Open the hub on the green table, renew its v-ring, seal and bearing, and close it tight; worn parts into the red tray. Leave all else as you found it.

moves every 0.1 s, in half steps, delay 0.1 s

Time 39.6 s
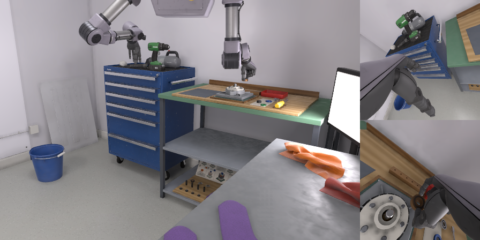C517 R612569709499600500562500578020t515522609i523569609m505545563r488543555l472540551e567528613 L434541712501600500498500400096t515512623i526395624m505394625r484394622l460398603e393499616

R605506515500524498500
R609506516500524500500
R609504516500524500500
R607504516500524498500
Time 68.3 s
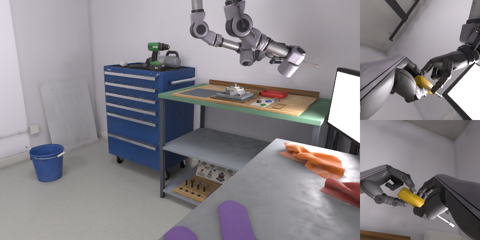C517 R650526634529534589542412520027t515530624i523572625m505573626r488543556l472540551e564489563 L643522639586530458484593534020t515473624i522437626m505439625r488458557l473461552e529492668

Rt500499500i500503500m500503500 Lr500499499l500499499
Rt500492500i501506500m500506500r500499503l500499502
Rt501483500i501509500m500508500r500499505l501498505
Rt501484500i501509500m500509500r500499506l501498506
Rt500491500m500505500r500499506
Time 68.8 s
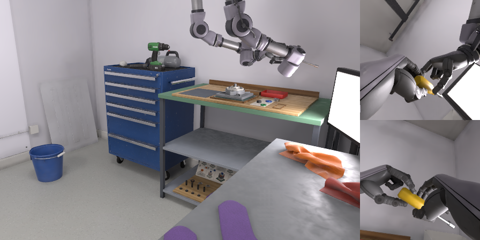C517 R650526634529534589542412520041t515522624i523578625m505579626r488542558l473539554e564489563 L643523639586530458484593534020t515473624i522437626m505439625r488457556l472460551e529492668

Ri500502500m500501500r500499505l500500503
Ri500499500m500498500l500500502
Ri500498500m500497500r500499502
Ri500497500
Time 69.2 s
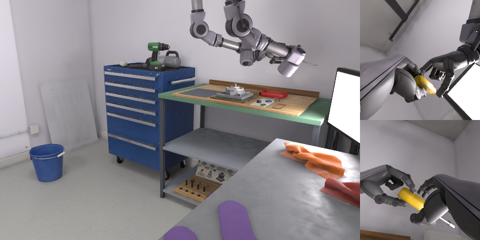C517 R650526634529534589542412520055t515513624i524583625m505582626r489540565l473538559e564489563 L643522639586530458484593534020t515473624i522437626m505439625r488457556l472460551e529492668

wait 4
R499500502
hold
hold
hold
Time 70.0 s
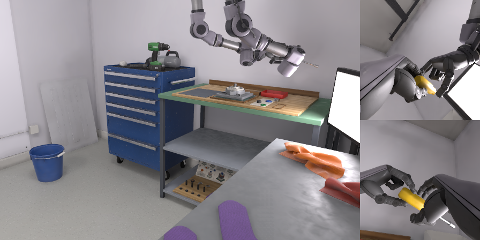C517 R650526634529534589542412520053t515513624i524581625m505581626r489540566l473538559e564489563 L643522639586530458484593534020t515473624i522437626m505439625r488457556l472460551e529492668

B499499500
B493494499
B483483498
B472472497
B464464496
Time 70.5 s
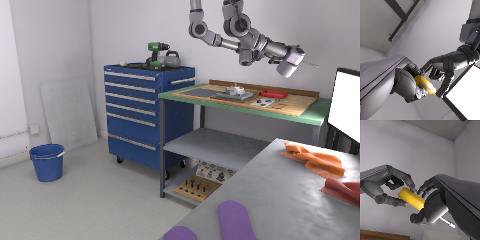C517 R647526629529534589542411520053t515513624i524581625m505581626r489540566l473538559e561489560 L640522634585530458484593534020t515473624i522437626m505439625r488457556l472460551e527492665

B461463496
B465467497
B474474497
B487487498
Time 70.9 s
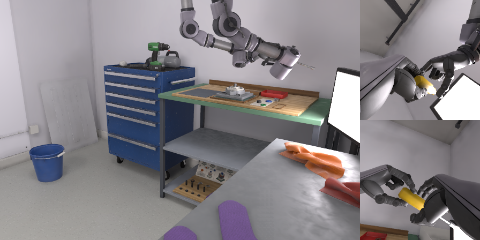C517 R634526609530534589542412520053t515513624i524581625m505581626r489540566l473538559e548489542 L627523615585530457484593534020t515473624i522437626m505439625r488457556l472460551e515492647

hold
Lt505472490i498519493
hold
hold
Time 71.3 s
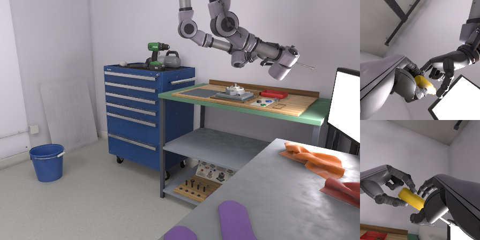C517 R633526608531534589542412519053t515513624i524581625m505581626r489540566l473538559e545489538 L626522613585530457484593534020t515473624i522437626m505439625r488457556l472460551e512492644

hold
R498498495
R490488469
R480478443
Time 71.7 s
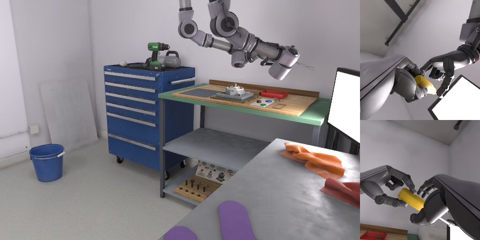C517 R632525607531534589542411519053t515513624i524581625m505581626r489540566l473538559e545489538 L626522613585530457484593534020t516473624i522437626m505440625r488457556l472460551e512492644

R473474428
R476476427499502502500 L497500507501498503500
R479488416488510512500 L482496540501490518500
R481502406476520524500 L461492577500482533500
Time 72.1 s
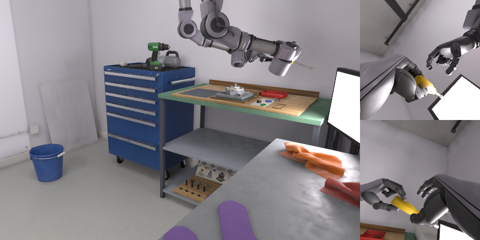C517 R627520591531536588544413521053t515513624i524581625m505581626r489540566l473538559e535491527 L626522614585532458482592534020t516473624i522437626m505440625r488457556l472460551e512492644

R479508401472526529500 L448490595501476540500t503470489
R483508402472528529500 L452486597503474541500t504466486i498522491m500513493
R486506401472528529500 L456484596503474541500t504463484i498524490m500515492
R486508399469528530500 L454486600501472540500t505461483m500516492
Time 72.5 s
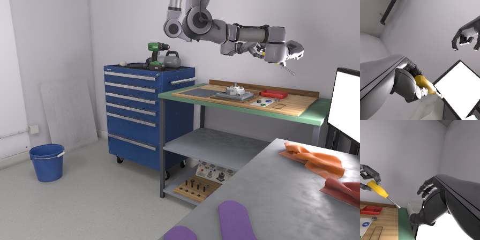C517 R624523569535561572565430528053t515513624i524581625m505581626r489540566l473538559e518490513 L615521634577557471450581530020t516473624i522437626m505440625r488457556l472460551e492491649

R488508400469530530500 L454486600501472540500
R488508400469530530500 L456484601503472541500i498525490
R486508399468530527500 L456484601503472541500
R489510398467530529500 L456486601503472541500
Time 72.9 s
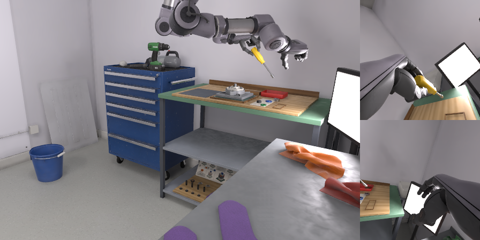C517 R620525547531581550584452526053t515513624i524581625m505581626r489540566l473538559e507487506 L605519656560578484424562519019t515472624i522437626m505440625r488457556l472460551e481488652

R488512400469528530500 L456490601505472542500
R489514398467528529500 L458490602504472544500
R489514398466528531500 L458490602502474543500
R489514398466530531500 L456492605504474544500
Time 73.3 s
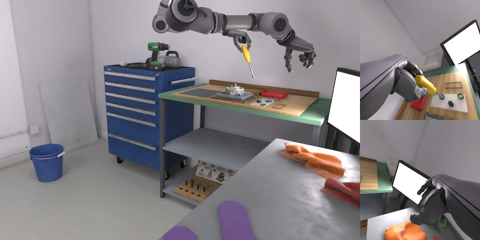C517 R617527525519595525596476516053t515513624i524581625m505581626r489540566l473538559e504483498 L595517677535594494406535504019t515472624i522437626m505439625r488457556l472460551e476484666

R490514401466528531500 L458494602505474542500
R490514405469526530500 L461500596503474541500
R495510438480518520500 L470532576503480532500
R498504475 L480562548503488521500
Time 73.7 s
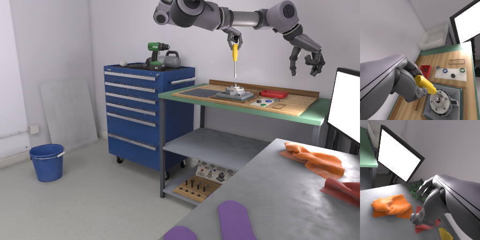C517 R614530505501600502600499500053t515513624i524581625m505581626r489540566l473538559e508479490 L585518698507600500401507487019t515472624i522437626m505439625r488457556l472460551e476471691

L488560521
L494538508
L499514502
hold
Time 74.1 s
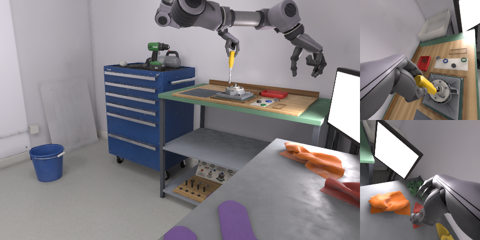C517 R614530503500600500600500499053t515513624i524581625m505581626r489540566l473538559e509479489 L583528702500600500401500484019t515472624i522437626m505439625r488457556l472460551e478474689

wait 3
L500500500
hold
L499500502
L501500503
hold
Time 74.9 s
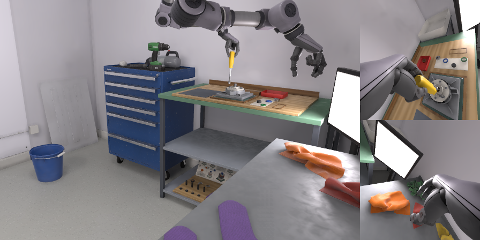C517 R614530503500600500600500499053t515513624i524581625m505581626r489540566l473538559e509479489 L583528702500600501401500484019t515472624i522437626m505439625r488457556l472460551e478474688

hold
hold
L498500504496536500500
L496502509494574499500
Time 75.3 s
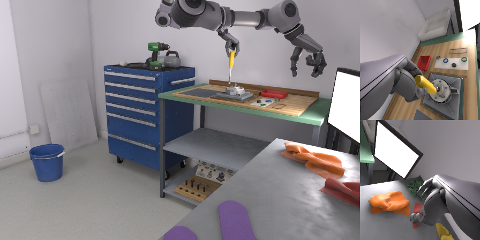C517 R614530503500600500600500499053t515513624i524581625m505581626r489540566l473538559e509479489 L583529702500600500401500487019t515472624i522437626m505439625r488457556l472460551e478474688

L496500514496592500500
L500502504496598500500
L503500499498600499500
L503498497498604499500
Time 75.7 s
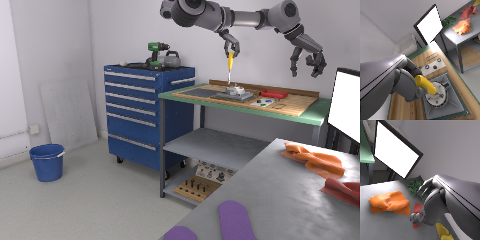C517 R614530503500600500600500499053t515513624i524581625m505581626r489540566l473538559e509479489 L582530704499600498415500552019t515472624i522436626m505440625r488457556l472460551e484463705

L503500497497606501500
L503500497497606501500
L503506499497606501500
R500500500500500500500 L501516498499608502500
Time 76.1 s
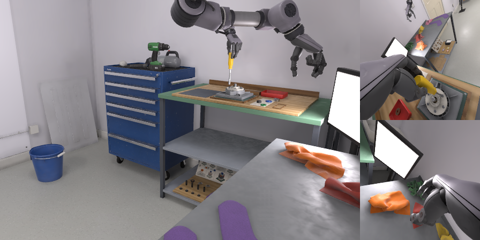C517 R614530503500600500600500499053t515513624i524581625m505581626r489540566l473538559e509479490 L583530704498600499474500597019t515472624i522436626m505439625r488457556l472460551e503469702

L502516496499580502500
L502508496499540502500
L499500502501510503500
hold
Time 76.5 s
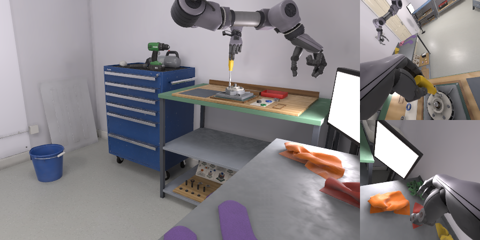C517 R614530503500600500600500499053t515513624i524581625m505581626r489540566l473538559e509479490 L583533704498600499520501598019t515472624i522436626m505439625r488457556l472460551e521475693

hold
hold
L498500499
L497504497498500499500
L494508495496500498500
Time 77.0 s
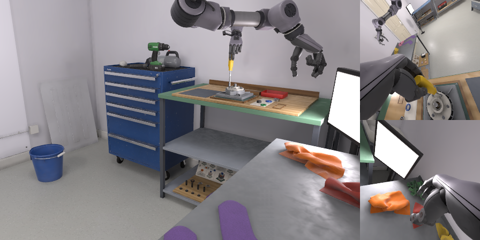C517 R614530503500600500600500499053t515513624i524581625m505581626r489540566l473538559e509479490 L583533704497600500520501598019t515472624i522436626m505439625r488457556l472460551e522475692

L495508496
L499506497t505462483i498526489
L501504498
hold
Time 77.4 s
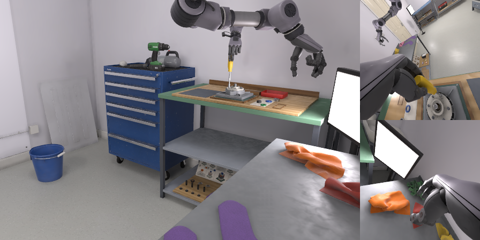C517 R614530503500600500600500499053t515513624i524581625m505581626r489540566l473538559e509479490 L582534703498600498520502598019t515472624i522436626m505440625r488457556l472460551e521475692

hold
L499502502
L499504502
hold
hold
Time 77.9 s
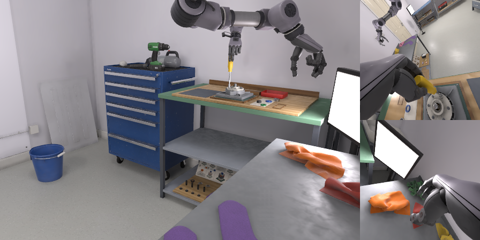C517 R614530503500600500600500499053t515513624i524581625m505581626r489540566l473538559e509479490 L582534703498600498520503598019t515472624i522437626m505439625r488457556l472460551e521475692

L498500499
L498496499
L500494500
L504496502
hold
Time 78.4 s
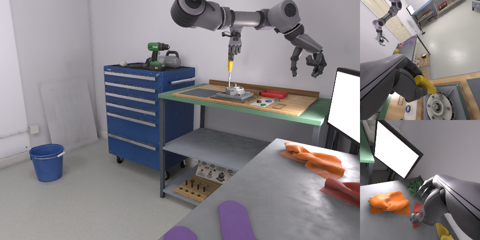C517 R614530503500600500600500499053t515513624i524581625m505581626r489540566l473538559e509479490 L582534703498600498520502598019t515472624i522437626m505439625r488457556l472460551e521475692

hold
hold
L502502501
L502504501497500501500
L501506498
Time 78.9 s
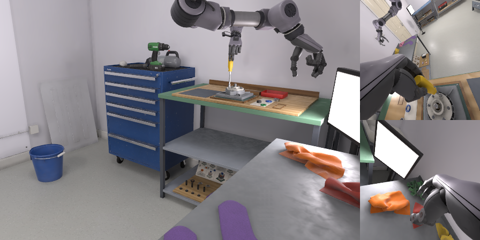C517 R614530503500600500600500499053t515513624i524581625m505581626r489540566l473538559e509479490 L582534703498600498520502598019t515472624i522437626m505439625r488457556l472460551e522475692

L498506499500492500500
L498508499500450500500
L497508501500406500500
L494508499500382500500
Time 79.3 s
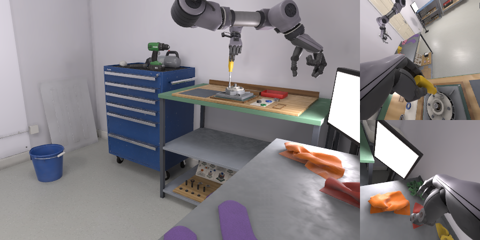C517 R615530503500600500600500499053t515513624i524581625m505581626r489540566l473538559e509479490 L583534703498600497506503600019t515472624i522437626m505439625r488457556l472460551e518475694

L495508498500378500500
L495508496498384499500
L495510498499390497500
L496508498501392498500t507463483i498526488
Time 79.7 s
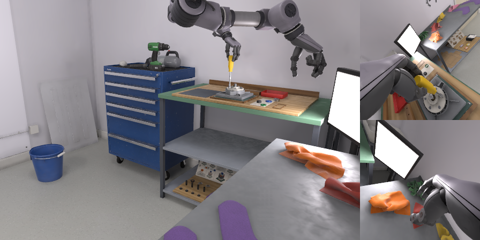C517 R614530503500600500600500499053t515513624i524581625m505581626r489540566l473538559e509479489 L583534703500600497429502570019t514472624i522437626m505439625r488457556l472460551e492468702

L495508496499396497500
L498508495499396497500
L497508497501392498500
L499508497503388499500
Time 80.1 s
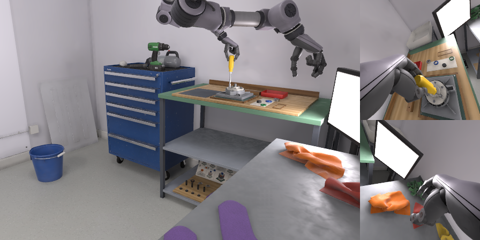C517 R614530503500600500600500499053t515513624i524581625m505581626r489540566l473538559e509479490 L583534703503600497400503501019t516472624i522436626m505440625r488457556l472460551e479473691

L499508497502382501500
L499508497502378501500
L499508497502378501500
L499508497502376501500
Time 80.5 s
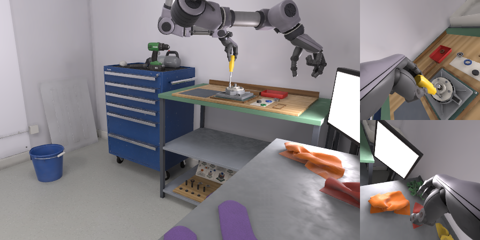C517 R614530503500600500600500499053t515513624i524581625m505581626r489540566l473538559e509479490 L583534703504600500432503427019t516472624i522436626m505440625r488457556l472460551e485487665

L499508497501376503500
L499508497501376503500
L497508497501374503500
L497508497501388503500
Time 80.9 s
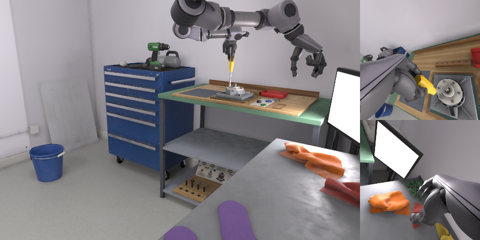C517 R614530503500600500600500499053t515513624i524581625m505581626r489540566l473538559e509479490 L583534703503600503515502401019t516472624i522436626m505440625r488457556l472460551e508492651

L497506497501432503500
L497506497500476504500
hold
R500500500
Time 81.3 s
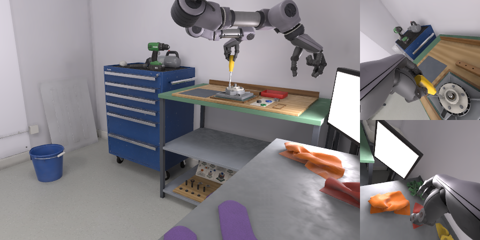C517 R614530503500600500600500499053t515513624i524581625m505581626r489540566l473538559e509479490 L583534703500600504563503422019t516472624i522436626m505440625r488457556l472460551e523490652

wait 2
L498506499
L498500499t504463484m500515493
L498496499500508500500
L498496499500550500500
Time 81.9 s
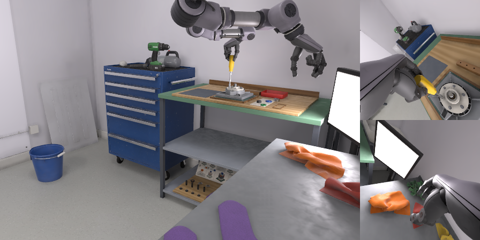C517 R614530503500600500600500499053t515513624i524581625m505581626r489540566l473538559e509480490 L583534703499600504563503422019t516472624i522436626m505440625r488457556l472460551e523490652

L500498500500594500500
L498500499500614500500
L500498500501620498500
L499496502501624498500
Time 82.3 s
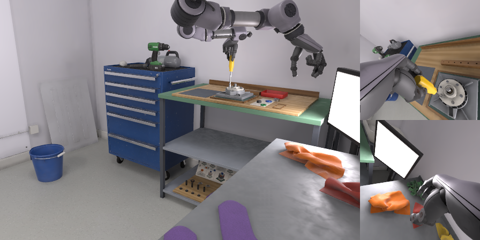C517 R614530503500600500600500499053t515513624i524581625m505581626r489540566l473538559e509479490 L583534703500600503511503401019t515472624i522436626m505440625r488457556l472460551e508492651

L499498502501622498500
L500498500499624497500
L501496498499624497500
L500496500499616497500
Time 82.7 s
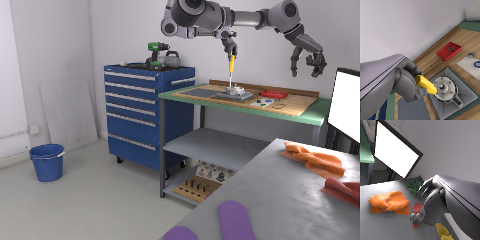C517 R614530503500600500600500499053t515513624i524581625m505581626r489540566l473538559e509479490 L583534703502600502429503430019t515472624i522436626m505440625r488457556l472460551e485487665

L502496501497614497500
L500496500496610498500
L499498502498602499500
L501498503497604501500
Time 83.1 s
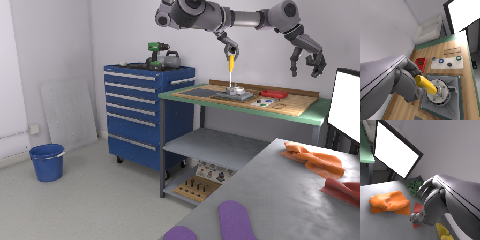C517 R614530503500600500600500499053t515513624i524581625m505581626r489540566l473538559e509479490 L583534703503600499400503505019t515472624i522436626m505440625r488457556l472460551e479472692

L501496503497606501500
L500496500496608500500
L501496498496616500500
L503496499497622501500
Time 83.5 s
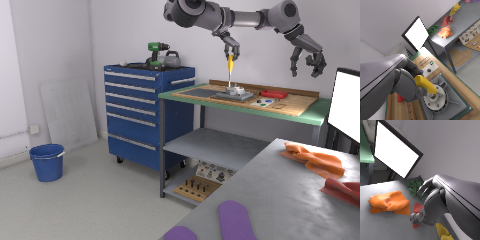C517 R614530503500600500600500499053t515513624i524581625m505581626r489540566l473538559e509480490 L582534703500600498431502572019t515472624i522436626m505440625r488457556l472460551e492467703

L503496499497622501500
L501496498497612501500
L501496498499568502500
L501496498500526504500
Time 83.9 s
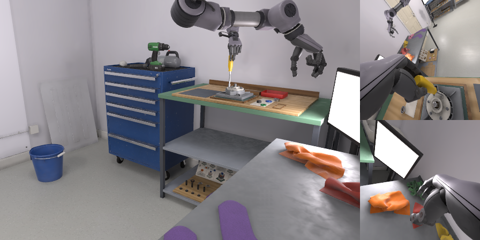C517 R614530503500600500600500499053t515513624i524581625m505581626r489540566l473538559e509480490 L583534703499600497509503600019t515472624i522436626m505440625r488457556l472460551e518474695

L499498502
hold
L500500500500500500500
hold
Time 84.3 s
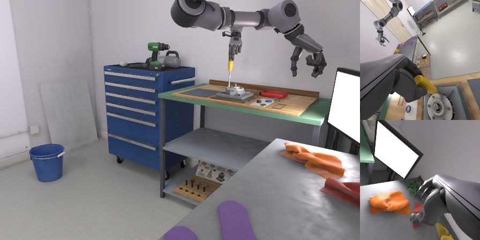C517 R614530503500600500600500499053t515513624i524581625m505581626r489540566l473538559e509480490 L582533703497600497520504598019t515472624i522436626m505440625r488457556l472460551e522475692

hold
L499502502499500497500
L497504501
L496506500499500497500
L498508499498488499500
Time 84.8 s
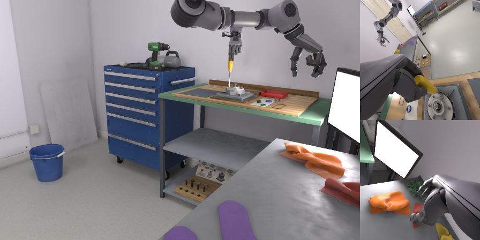C517 R614530503500600500600500499053t515513624i524581625m505581626r489540566l473538559e509479490 L582534703499600496520504598019t515472624i522436626m505440625r488457556l472460551e521475693

L498508499500446500500t506463484i498527488m500516492
L496508498502402501500
L495508498500382500500
L497508497499380497500
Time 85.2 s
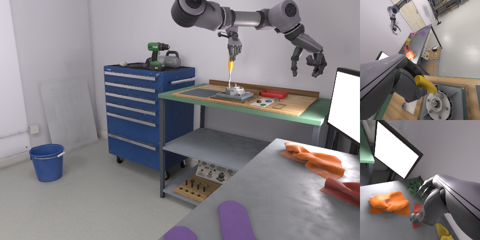C517 R614530503500600500600500499053t515513624i524581625m505581626r489540566l473538559e509479490 L583534703500600497483503598019t515472624i522437626m505440625r488457556l472460551e509472698

L497508497499382497500
L496508498499390497500
L499508497499394497500
L498508495499396497500
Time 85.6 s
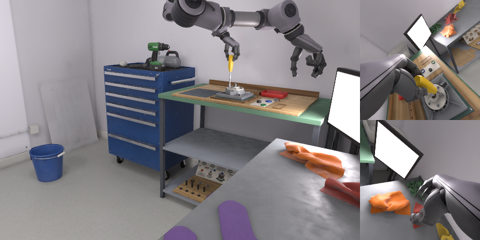C517 R614530503500600500600500499053t515513624i524581625m505581626r489540566l473538559e509479490 L583534703502600499415503553019t515472624i522437626m505440625r488457556l472460551e486466702

L498508495501394498500
L499506497501392498500
L499508497503388499500
L499508497503382499500
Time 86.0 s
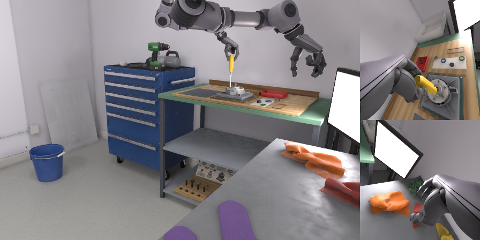C517 R614530503500600500600500499053t515513624i524581625m505581626r489540566l473538559e509479490 L583534703503600500402503480019t515472624i522437626m505440625r488457556l472460551e478477684

L499508497502378501500
L498508499502378501500
L499506497502376501500
L499508497501378503500
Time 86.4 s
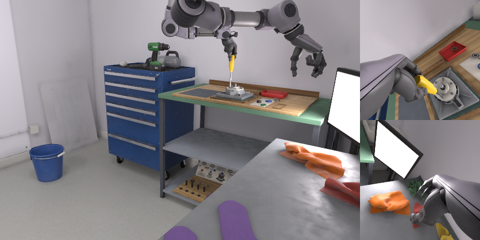C517 R614530503500600500600500499053t515513624i524581625m505581626r489540566l473538559e509480490 L583534703502600503452503412019t515472624i522437626m505440625r488457556l472460551e491490658

L501508498501378503500
L498508499501376503500
L497504497501390503500
L497500497500436504500
